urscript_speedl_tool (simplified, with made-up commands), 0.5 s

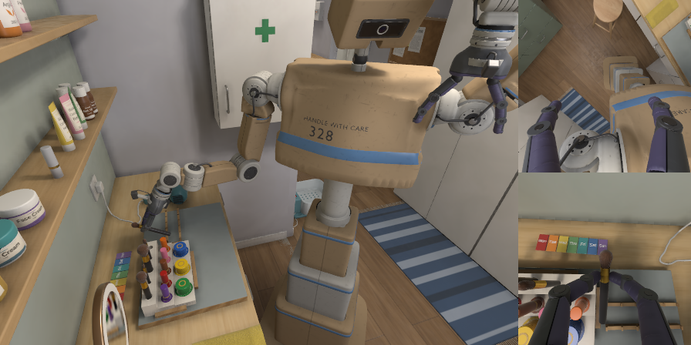R -413 697 737, -52 85 -11, -26 -3 96, 9, tips 0 -13 146, 0 13 146. L 418 233 558, 0 100 0, -93 0 38, 126, tips 0 75 146, 0 -74 147. Base. Camera 1620, 0 54 84, 100 1 0

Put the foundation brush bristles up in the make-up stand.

right: speedl(in_tool([0.038, -0.050, -0.083, -0.02, 1.20, 0.00]), a=5)
right: rq_move(255)
right: set_thumb([0.000, 0.000, 0.000])
right: set_index([0.000, 0.000, 0.000])
left: speedl(in_tool([0.000, -0.001, 0.000, 0.00, 0.00, 0.00]), a=5)
left: rq_move(0)
left: set_thumb([0.000, 0.000, 0.000])
left: set_index([0.000, 0.000, 0.000])
set_base([0.000, 0.000, 0.000])
